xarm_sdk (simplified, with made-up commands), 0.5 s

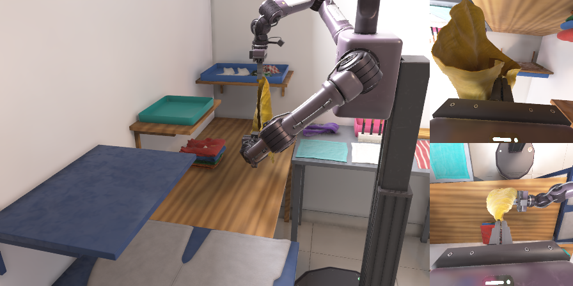R 447 -196 1268, 0 0 -100, -5 100 0, 2. L 442 -179 1001, -1 -100 0, 100 -1 0, 2. Base. Camera 166 1374 1624, 28 -88 -39, -96 -29 -3
right.set_servo_cartesian([447.4, -196.4, 1268.4, -180.0, 0.1, -177.2])
right.set_gripper_position(14)
left.set_servo_cartesian([441.9, -178.9, 1001.4, 109.2, 89.8, 18.7])
left.set_gripper_position(15)
base.move(0.0, 0.0, 0.0)

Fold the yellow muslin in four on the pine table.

right.set_servo_cartesian([447.4, -196.3, 1268.5, -179.9, 0.1, -177.2])
right.set_gripper_position(0)
left.set_servo_cartesian([441.9, -178.8, 1001.4, 108.6, 89.8, 18.1])
left.set_gripper_position(39)
base.move(-0.2, 0.2, 0.0)
